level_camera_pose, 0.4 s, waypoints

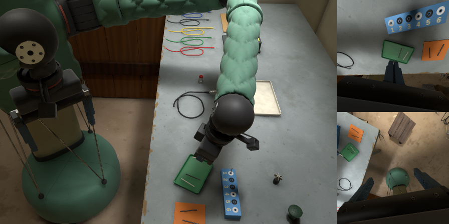R -213 431 382, 0 100 0, -81 0 -58, 110. L 90 622 461, -21 96 20, -47 7 -88, 2. Camera 713, 0 70 71, 100 0 0
R447608345500600500419500442110 L522656365479596520453507412002

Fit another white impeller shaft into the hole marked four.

L529644358512599506464510407004
